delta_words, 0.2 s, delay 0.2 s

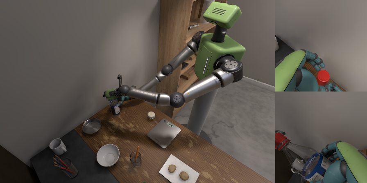R -236 896 858, -51 7 -86, -86 -1 51, 61, tips 16 8 125, 21 84 125, 5 84 125, -12 83 122, -28 83 109. L -244 767 844, -12 73 67, 98 -1 19, 42, tips 14 -18 125, 24 -75 126, 6 -75 126, -10 -40 64, -21 -39 57. Camera 1012, -3 67 74, 100 5 0

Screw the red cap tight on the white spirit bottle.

R right 0 close 15t501525497i500487499m500494499r500496500 L right 1 down 1 ccw 12t500500500i500500500m500500500r500500502l500500502
